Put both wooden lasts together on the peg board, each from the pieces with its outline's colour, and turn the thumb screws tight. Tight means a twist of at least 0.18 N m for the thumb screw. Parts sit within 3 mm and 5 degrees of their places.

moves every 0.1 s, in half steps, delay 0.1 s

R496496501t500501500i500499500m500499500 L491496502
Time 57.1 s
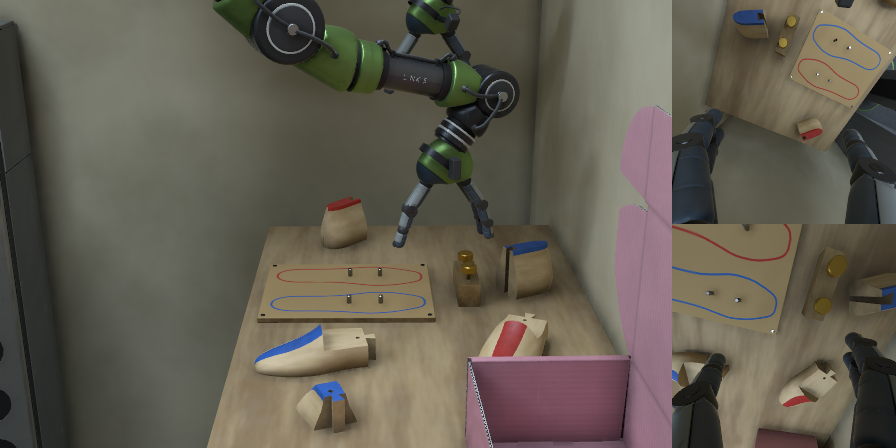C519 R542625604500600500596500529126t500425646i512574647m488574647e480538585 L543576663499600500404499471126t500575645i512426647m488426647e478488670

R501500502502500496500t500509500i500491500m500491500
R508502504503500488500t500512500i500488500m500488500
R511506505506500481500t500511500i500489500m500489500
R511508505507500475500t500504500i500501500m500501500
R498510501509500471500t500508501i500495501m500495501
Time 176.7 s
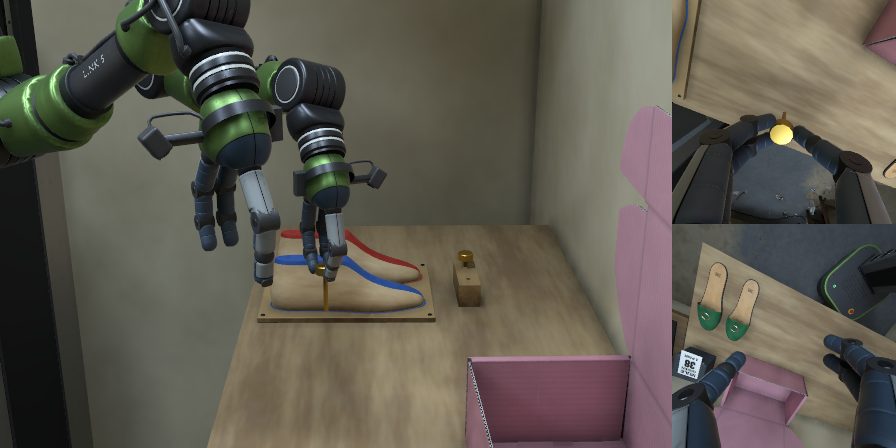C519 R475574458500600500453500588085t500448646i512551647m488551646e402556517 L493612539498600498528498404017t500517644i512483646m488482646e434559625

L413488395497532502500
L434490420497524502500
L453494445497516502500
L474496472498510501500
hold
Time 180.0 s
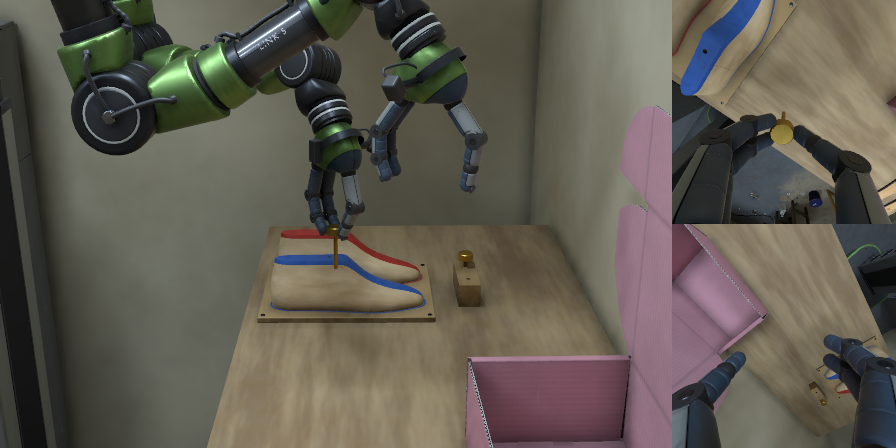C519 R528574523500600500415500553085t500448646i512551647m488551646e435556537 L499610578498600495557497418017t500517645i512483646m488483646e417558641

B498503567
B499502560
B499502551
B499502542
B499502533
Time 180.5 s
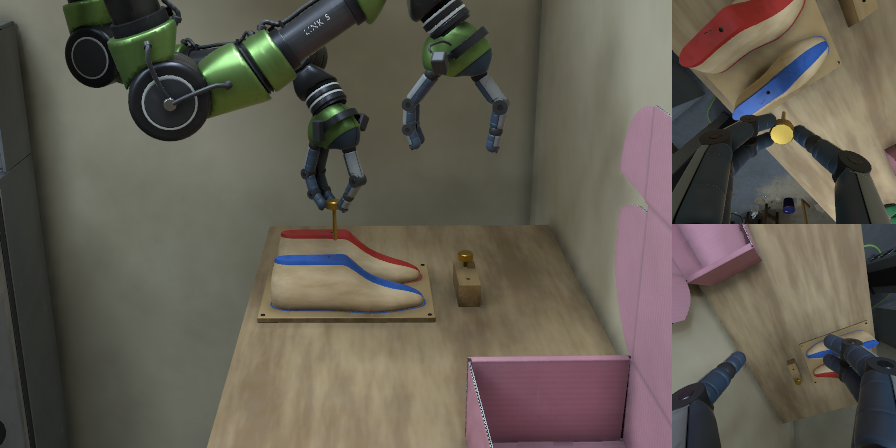C519 R540574560500600500405500531085t500448646i512551647m488551646e446556551 L499610607500600495575497434017t500517645i512483646m488483646e403558647

B500501522
B500500510
hold
hold
hold
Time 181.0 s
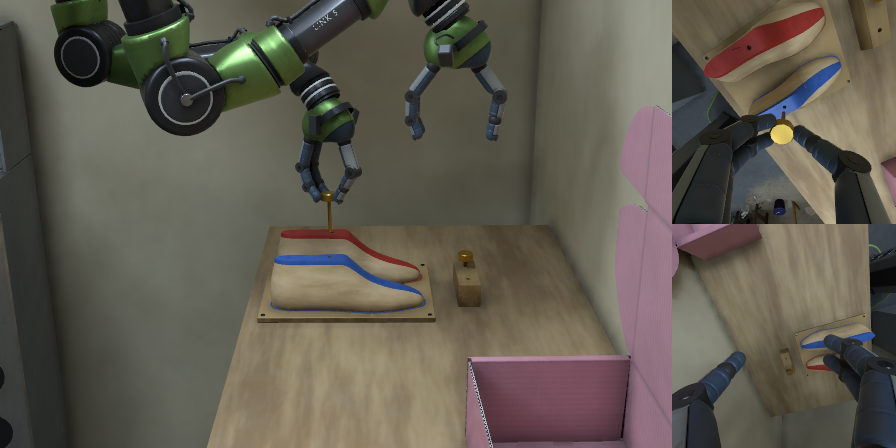C519 R541574571500600500403500524085t500448646i512551647m488551646e449556556 L497610615500600495580497440017t500517645i512483646m488483646e399558649

hold
hold
L497504500498500501500
L496512495498500504500
L497524492496502505500
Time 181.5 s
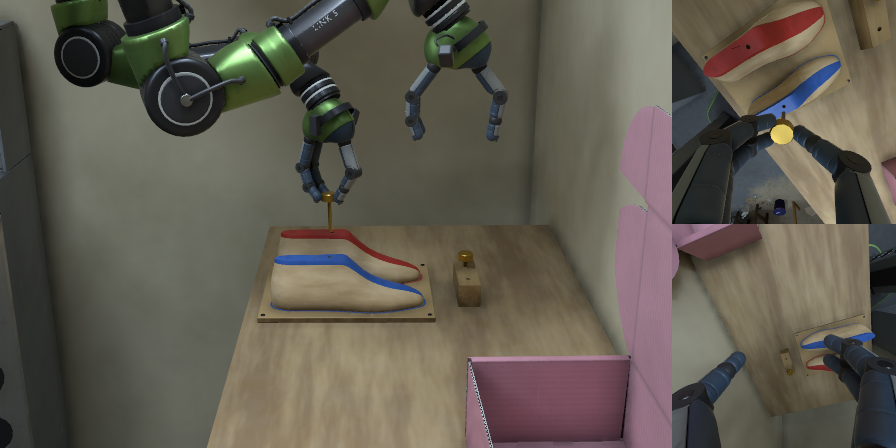C519 R541574571500600500403500524085t500448646i512551647m488551646e449556556 L497611615500600495580497440017t500517645i512483646m488483646e399558649

L497530490495502506500
L498528491495502506500
L498520494496500505500
L498510497
L498504497498500501500
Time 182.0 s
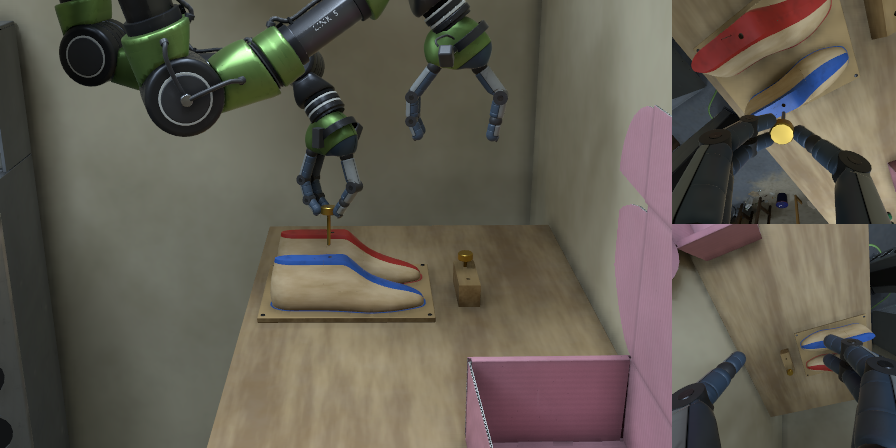C519 R541574571500600500403500524085t500448646i512551647m488551646e449556556 L497616613495600492579499439017t500517645i512483646m488483646e402557648

L497500500
hold
hold
L497506500506500498500
L497510500511500495500
L498514497516500491500
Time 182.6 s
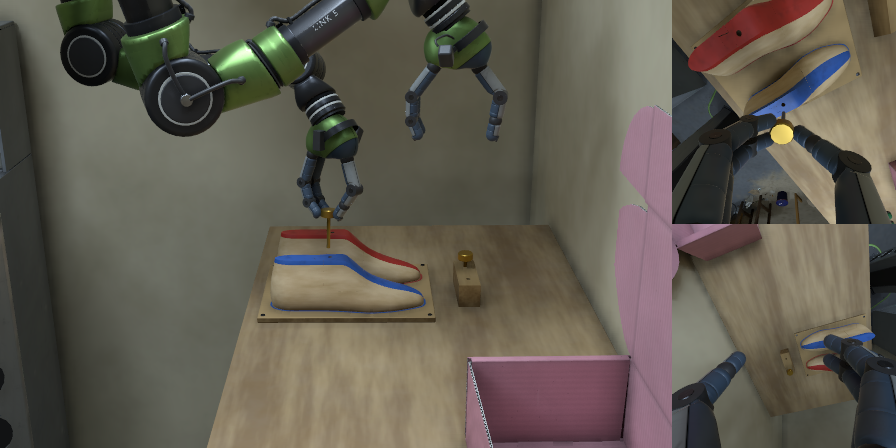C519 R541574571500600500403500524085t500448646i512551647m488551646e449556556 L497617613495600492579499439017t500517645i512483646m488483646e402557648

L496514498516500491500
L497510500512500493500
L497504500
hold
hold
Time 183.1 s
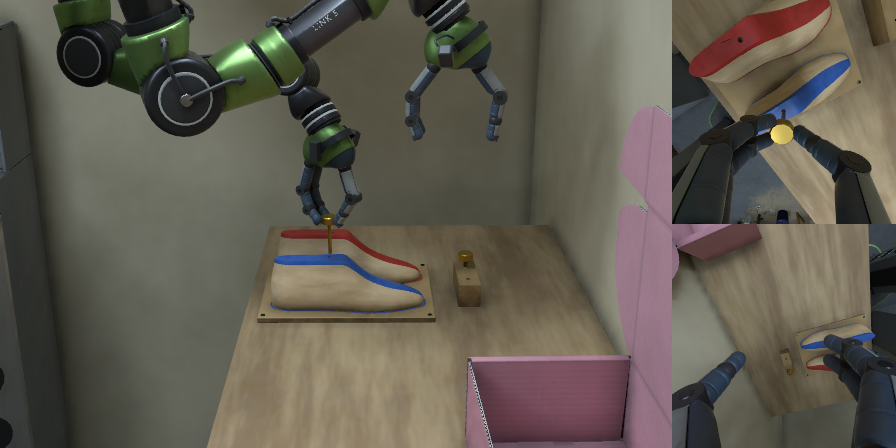C519 R541574571500600500403500524085t500448646i512551647m488551646e449556556 L497620612499600501579501439017t500517645i512483646m488483646e401557647

hold
Lt500486494i500512496
L497498502
hold
L498502504
L498504501
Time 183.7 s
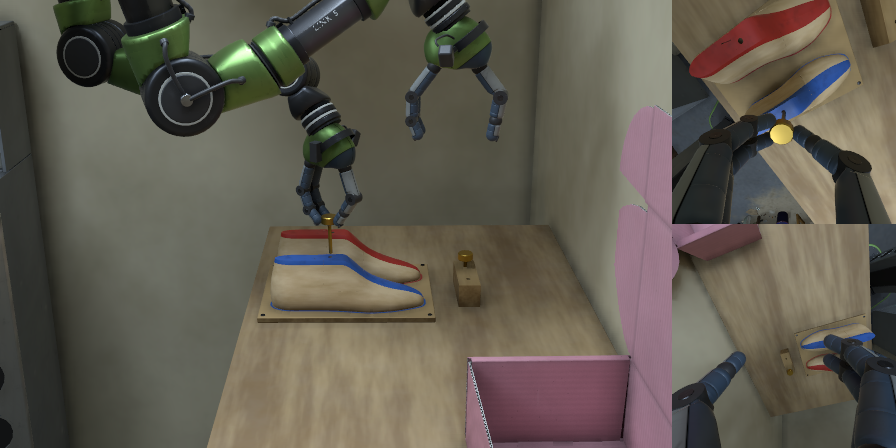C519 R541574571500600500403500524085t500448646i512551647m488551646e449556556 L497620612500600502579501439017t500517644i512483646m488483646e401557647

L498506501
L498506501
L498508501
L498510501
L497512500
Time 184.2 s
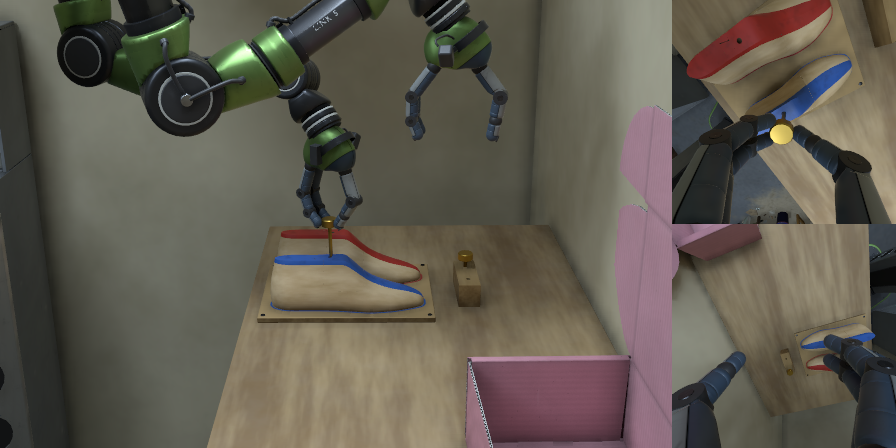C519 R541574571500600500403500524085t500448646i512551647m488551646e449556556 L497621613500600502579501439017t500517644i512483646m488483646e401557647

L497514500
L497514500
L498514501
L498514501
L498514501
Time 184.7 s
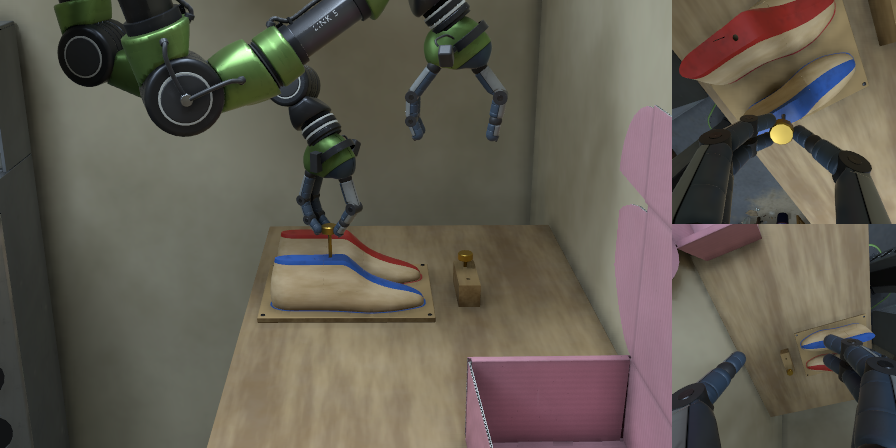C519 R541574571500600500403500524085t500448646i512551647m488551646e449556556 L497624613499600502579501439017t500517644i512483646m488483646e401557647

L498514501
L498512501
L498512501
L497514500
L497514500
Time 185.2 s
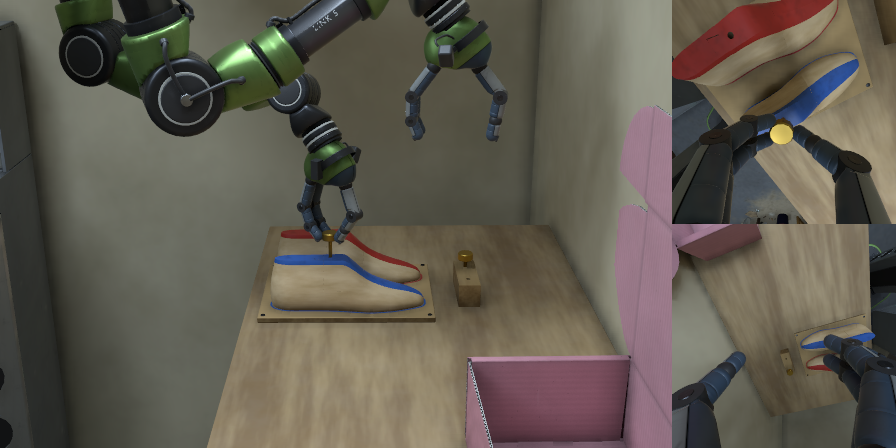C519 R541574571500600500403500524085t500448646i512551647m488551646e449556556 L497627613500600502579501439017t500517644i512483646m488483646e402557647

L497514500
L498514501
L498514501
L498514501
L498512501
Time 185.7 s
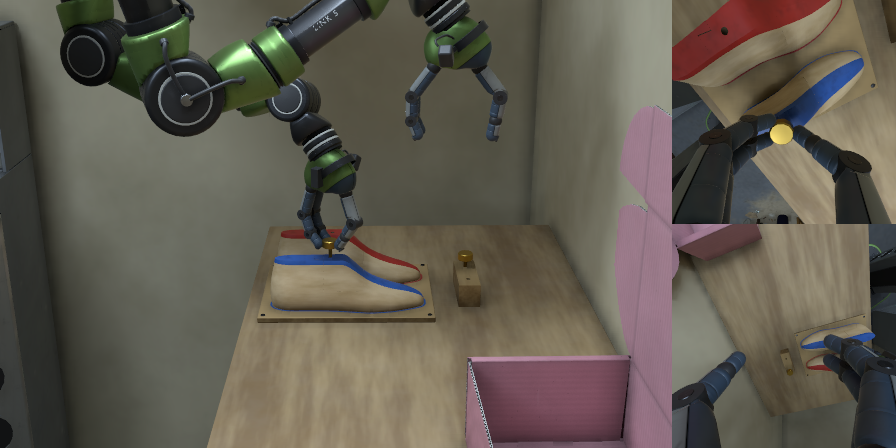C519 R541574571500600500403500524085t500448646i512551647m488551646e449556556 L497630613499600502579502439017t500517644i512483646m488483646e403557647

L498512501
L498510501
L498508501
L497506502
L498504501
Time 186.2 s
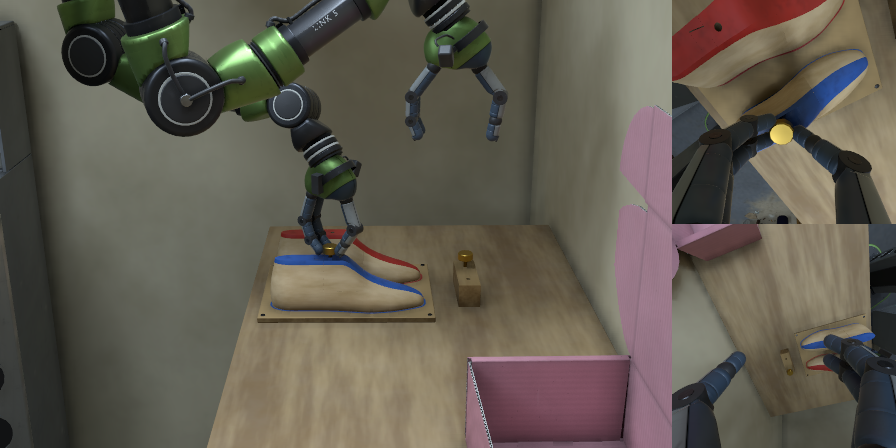C519 R541574571500600500403500524085t500448646i512551647m488551646e449556556 L497633613499600502579502439017t500517644i512483646m488482646e403557647

hold
hold
hold
L498500501497528500500
L498500501498554501500t500485494i500513495m500512496
L498500501500576500500
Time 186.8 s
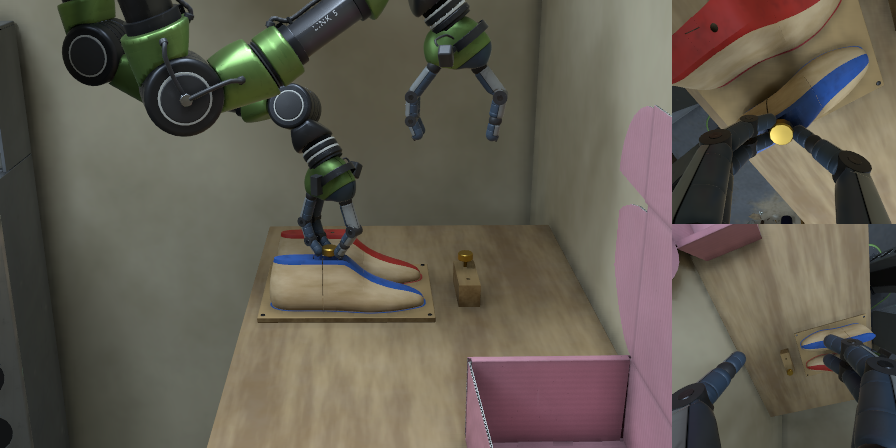C519 R541574571500600500403500524085t500448646i512551647m488551646e449556556 L497633613499600502575501434017t500517644i512483646m488482646e403557647

L497500500499584498500
L498500501499588498500
L498500501497590500500
L498500501498590501500
L498500501498588501500
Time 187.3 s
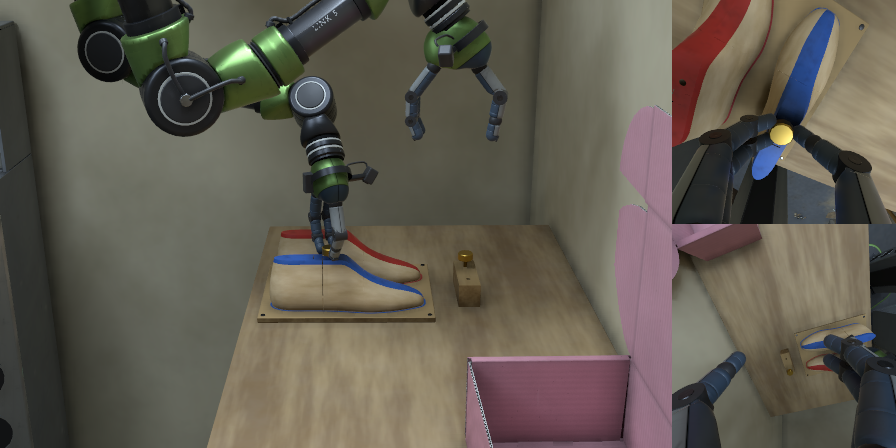C519 R541574570500600500403500524085t500448646i512551647m488551646e449556556 L497633612500600502525502403017t500517645i512483646m488482646e410555647

L498500501500588500500
L500500500499588498500
L500500500498588501500
L500500500498588501500
L500500503498590501500
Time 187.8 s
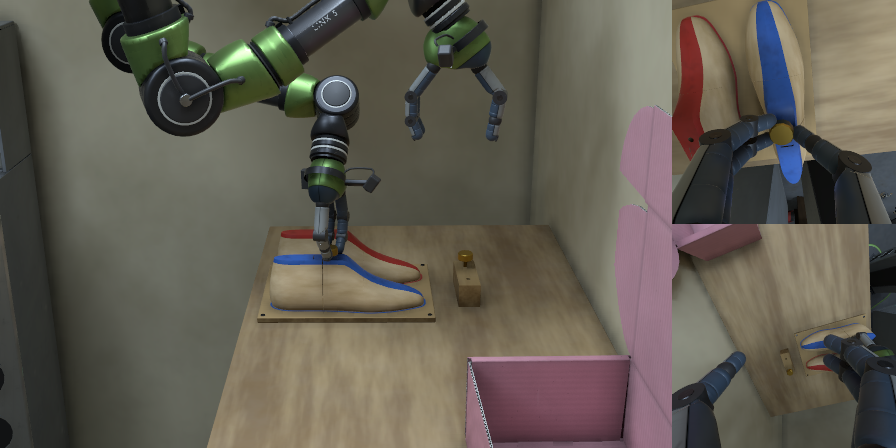C519 R541574571500600500403500524085t500448646i512551647m488551646e449556556 L497633612501600501465502406017t500517645i512483646m488482646e420552645

L500500500500590500500
L500500500500590500500
L500500500500588500500
L500500500500588500500
L500498500500588500500
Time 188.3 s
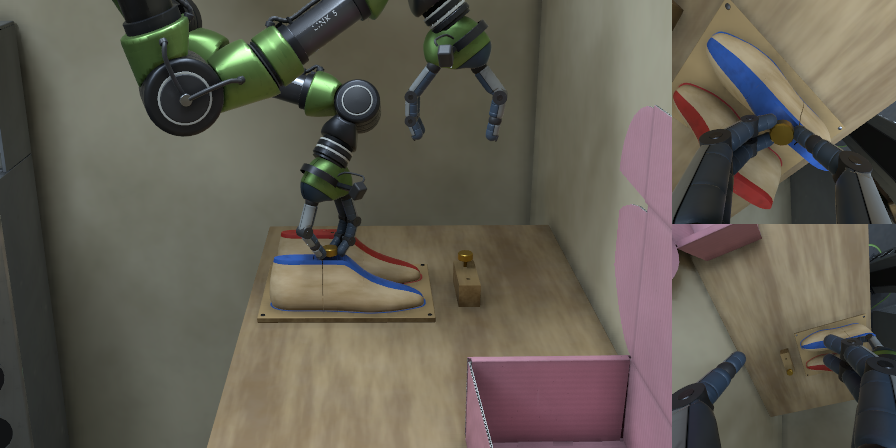C519 R541574571500600500403500524085t500448646i512551647m488551646e449556556 L497633612502600500417502444017t500517645i512484646m488483646e431546641

L500498500500588500500i500511496
L500498500501588502500
L500498500501588502500
L500498500500590500500
L500498500500590500500
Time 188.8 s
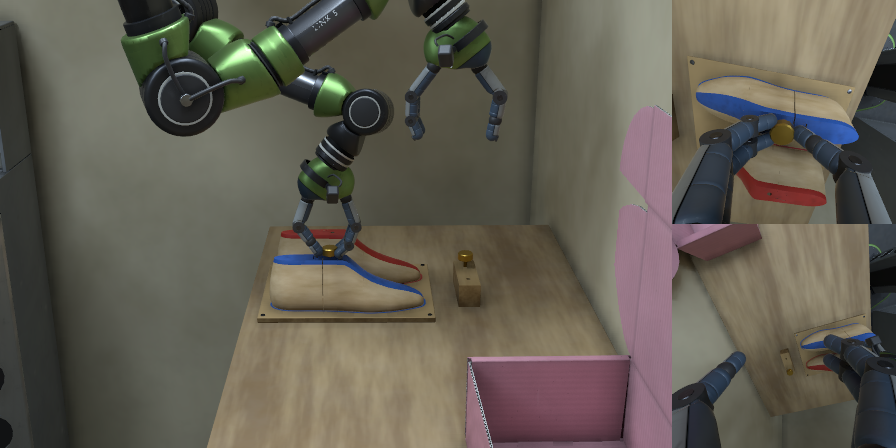C519 R541574571500600500403500524085t500448646i512551647m488551646e449556556 L497633613501600499400501502017t500518645i512484646m488483646e438541636

L500498500500588500500
L500498500500588500500
L500500500500588500500
L502500499502590499500
L502500499502588499500
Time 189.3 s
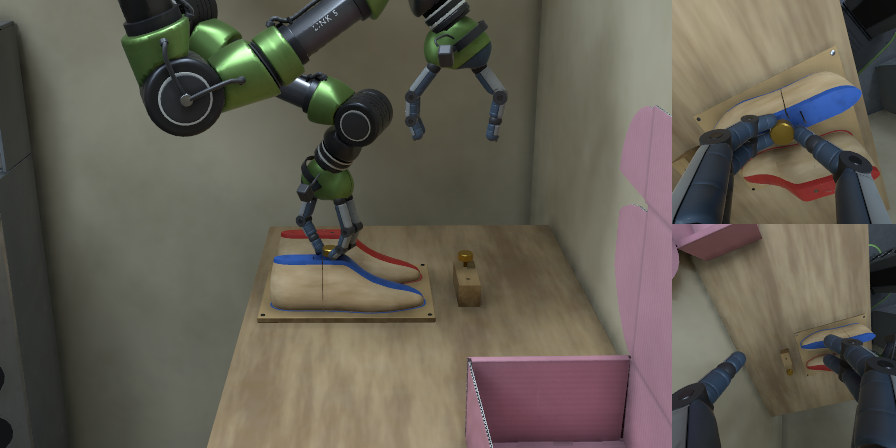C519 R541574571500600500403500524085t500448646i512551647m488551646e449556556 L497633613500600498420501560017t500518645i512484646m488483646e438540632

L502498499502588499500
L500498500500588500500
L500500500500590500500
L501500502502590499500
L500500500500588497500
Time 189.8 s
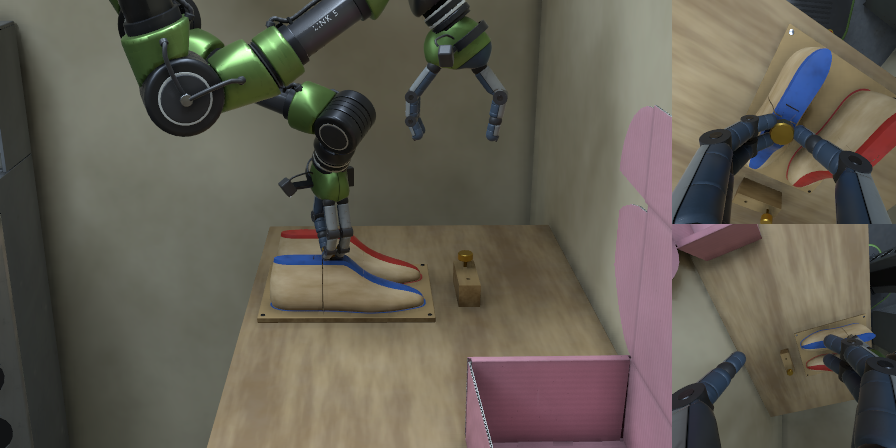C519 R541574571500600500403500524085t500448646i512551647m488551646e449556556 L497633613499600498470501595017t500517645i512484646m488483646e431544631

L500498500500588497500
L500498500500588497500
L500498500502588499500
L500498500502588499500
L500498500500588500500
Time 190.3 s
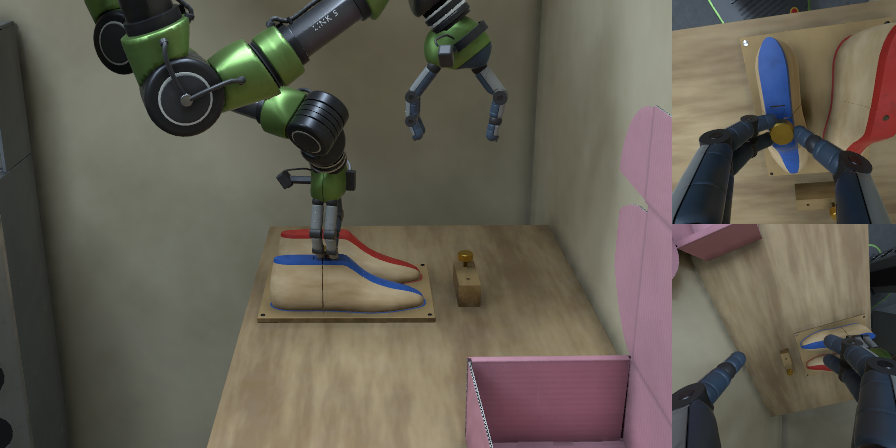C519 R541574571500600500403499524085t500448646i512551647m488551646e449556556 L497633613498600499537501593017t500517645i512484646m488483646e418551635

L500498500499588498500
L498498501499588498500
L498498501500586497500
L498498501500586497500
L498498501499586498500
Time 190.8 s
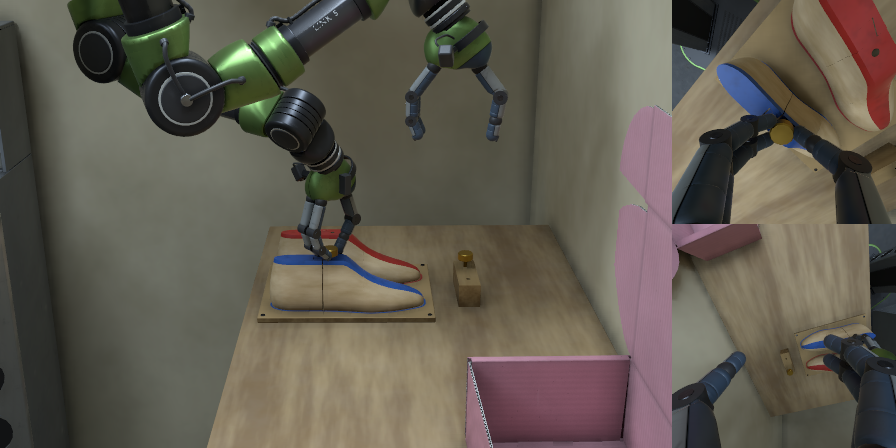C519 R541574571500600500403500524085t500448646i512551647m488551646e449556556 L497633613498600500581502559017t500517645i512484646m488483646e410554639

L498500501499588498500
L498498501499588498500
L498498501500582497500
L498498501500558497500
L498498501500532497500
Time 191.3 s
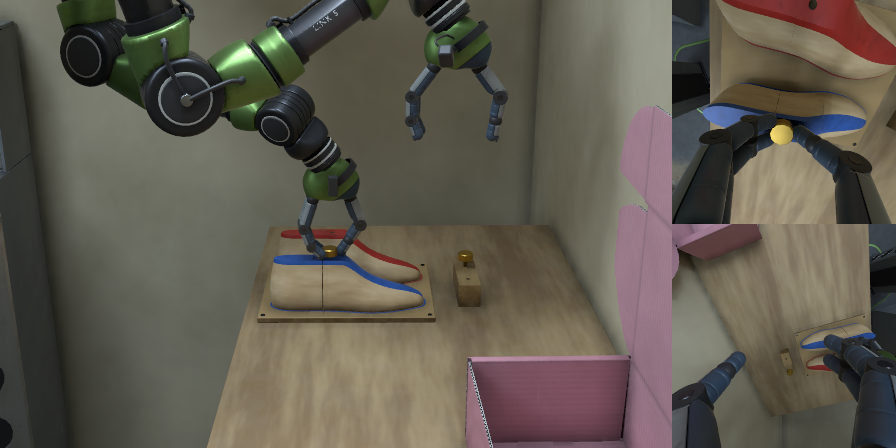C519 R541574571500600500403500524085t500448646i512551647m488551646e449556556 L497633613499600501600501503017t500517645i512484646m488483646e403557644

hold
L498498501500504500500
hold
hold
hold
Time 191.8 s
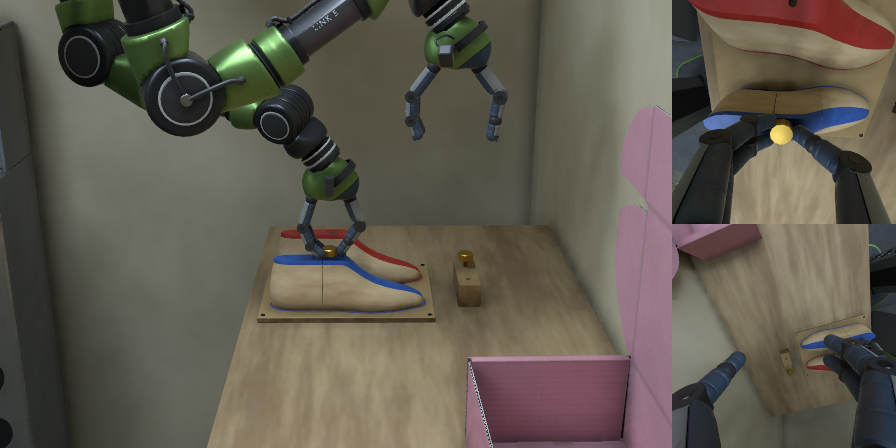C519 R541574571500600500403500524085t500448646i512551647m488551646e449556556 L497633613499600501600501494017t500517645i512483646m488483646e402557645

Lt500492497i500506498m500506498
Lt500501500i500501500m500501500
Lt500502500i500499500m500499500
Lt500503500i500497500m500498500
L498500501t500503500i500496500m500496500
Lt500507500i500492500m500493500
Lm500492500
Lm500495500
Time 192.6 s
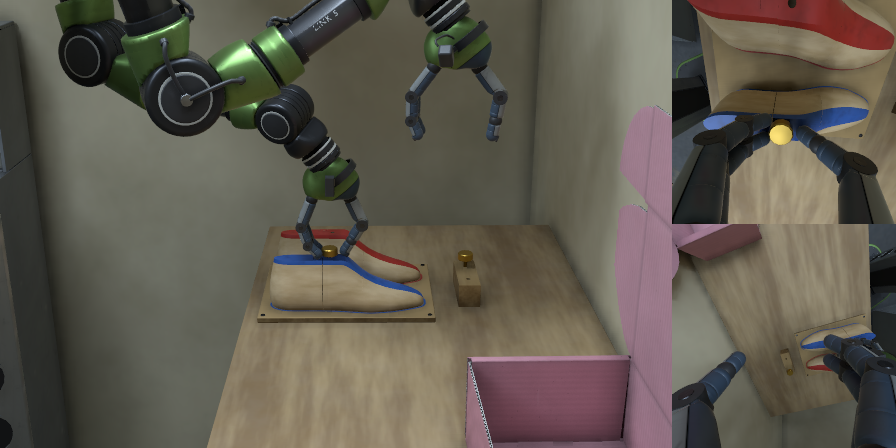C519 R541574571500600500403500524085t500448646i512551647m488551646e449556556 L497633613499600501600501494030t500524645i512477647m488476646e402557645

Lt500503501m500498500
hold
L497494500
L496488501
L496484501500480500500
L496484501500442500500
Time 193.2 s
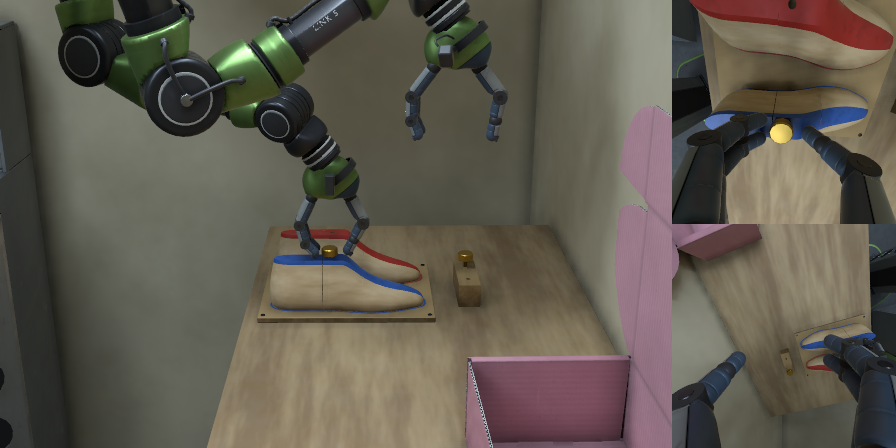C519 R541574571500600500403500524085t500448646i512551647m488551646e449556556 L497632613499600501600501494037t500528646i512474647m488473646e402557645

L496486498498404501500
L499490498500378500500
L502494499500364500500
L500496500502358499500
L500496500502356499500
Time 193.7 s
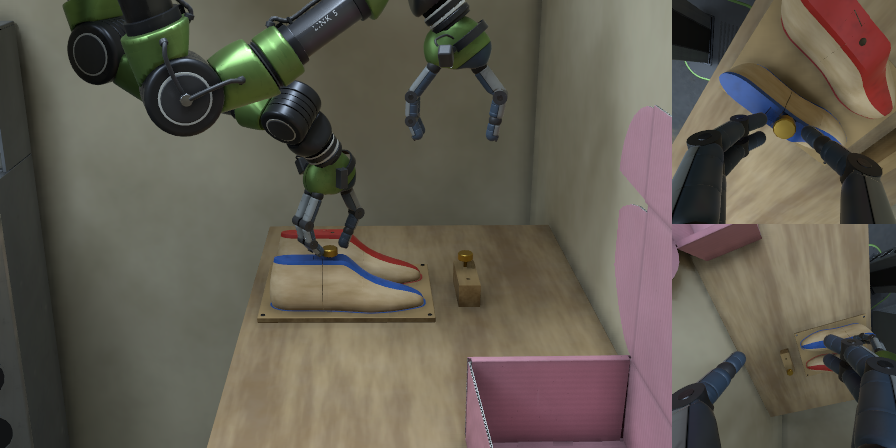C519 R541574571500600500403500524085t500448646i512551647m488551646e449556556 L497631612498600498579503561037t500528646i512474647m488473646e407555641

L498496501503356500500
L500496503501354502500
L500496503501354502500
L497498502501354502500
L497498502501356504500
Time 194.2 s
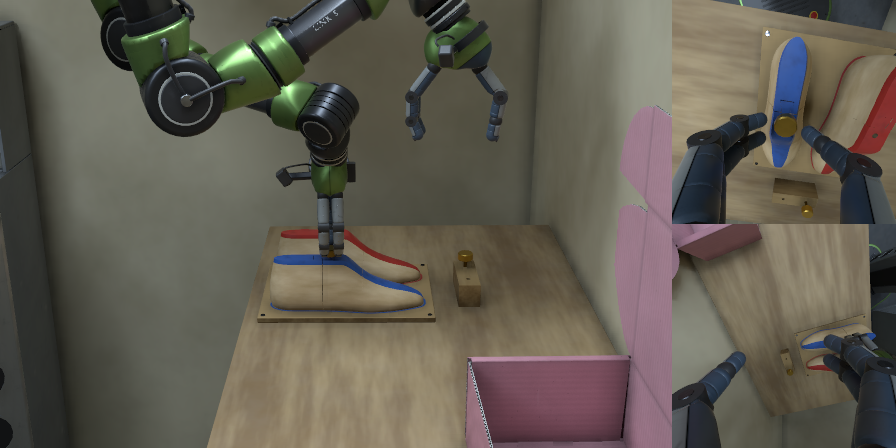C519 R541574570500600500403500524085t500448646i512551647m488551646e449556556 L497631612501600497488503599037t500528646i512474647m488473646e423548633

L495496504500356503500
L497496502498356504500
L495496504498356504500
L497496502498356504500
L496498501498356504500
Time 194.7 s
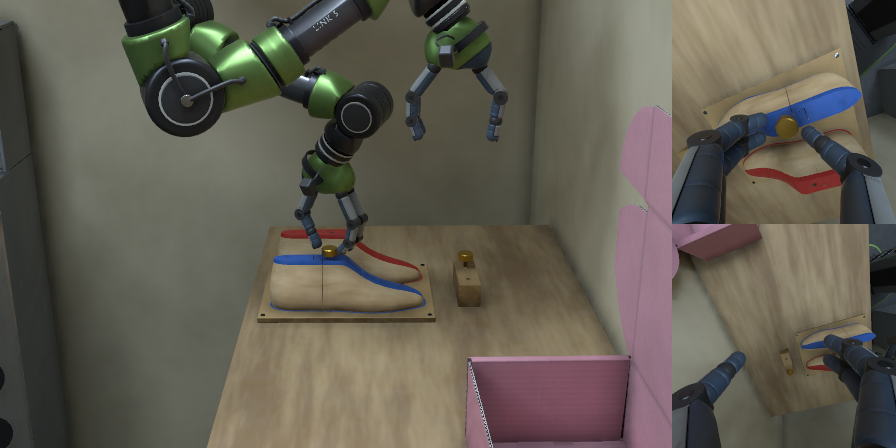C519 R541574571500600500403500524085t500448646i512551647m488551646e449556556 L498631612502600499406503533037t500528646i512474647m488473646e437541634

L496498501497354502500
L496498501497354502500
L494498502494354502500
L496498501494356502500
L496498501496356501500
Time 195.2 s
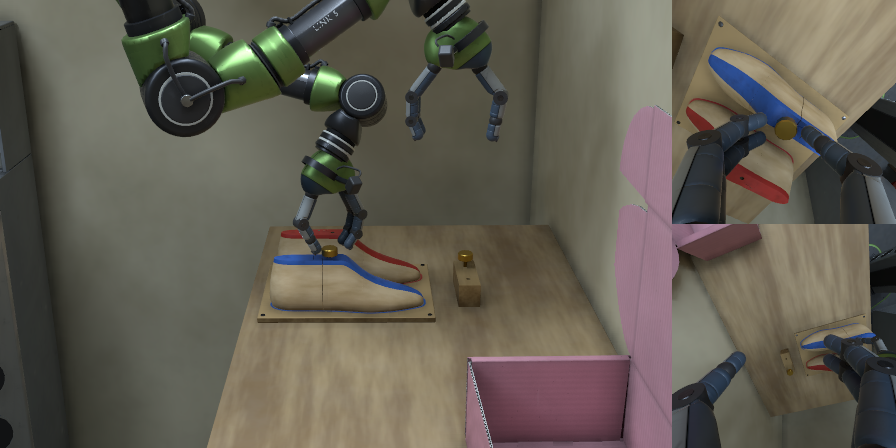C519 R541574571500600500403499524085t500448646i512551647m488551646e449556556 L497631613502600500423501437037t500528646i512474647m488473646e429547642

L496498501496354501500
L496498501496354501500
L497498500496354501500
L498498501497354500500
L497498500497356500500
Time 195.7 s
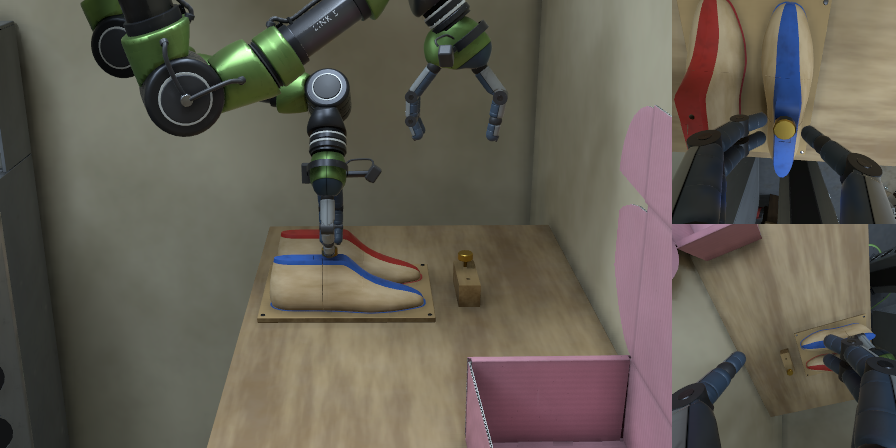C519 R541574571500600500403500524085t500448646i512551647m488551646e449556556 L497631613500600500504500400037t500528646i512474647m488473646e415554646

L497502500497362500500
L499504498498374497500
L502506499498408497500
L502508496
L500508497
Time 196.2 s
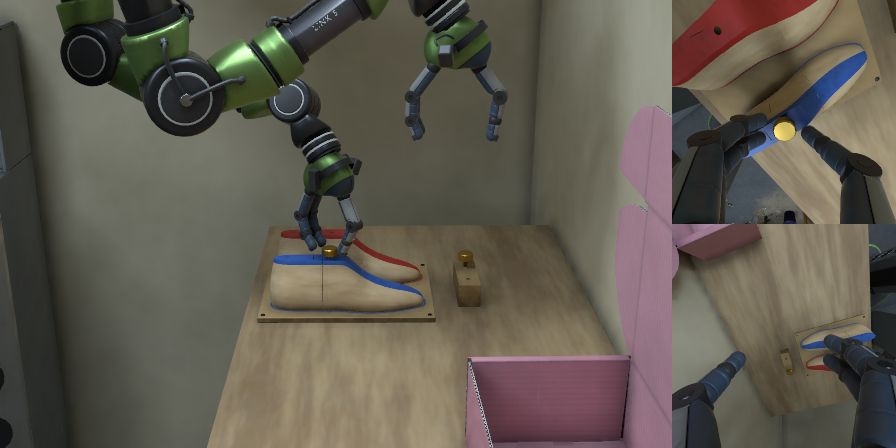C519 R541574571500600500403500524085t500448646i512551647m488551646e449556556 L497632613499600499580500440037t500528646i512474647m488473646e402557647

L497506500500494497500
L498502501
hold
hold
hold
Lt500492500i500507500m500507500
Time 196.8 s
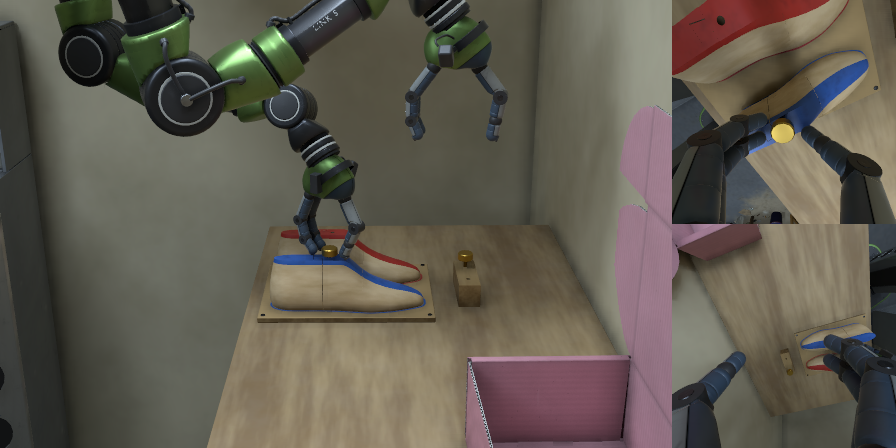C519 R541574571500600500403500524085t500448646i512551647m488551646e449556556 L497633613500600499581499442037t500528646i512474647m488473646e402557647

Lt500487500i500512500m500512500
Li500512500m500512500
L497498500500504500500t500497499i500502500m500502500
L496500501500528500500t500493496i500504498m500504498
L496500501500556500500t500486494i500509496m500509496
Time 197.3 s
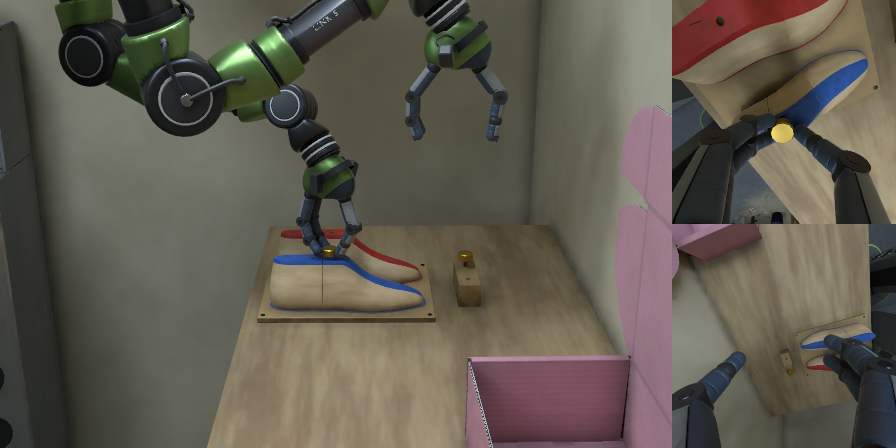C519 R541574571500600500403500524085t500448646i512551647m488551646e449556556 L497633613500600499580499441021t500519646i512482647m488481647e402557647

L498500501500576500500t500483492i500511495m500511495
L497498500500586500500t500484493i500510496m500510496
L498498501498590501500t500484493i500511496m500511496
L498498501497592500500t500485494m500512496
L498496501497590500500
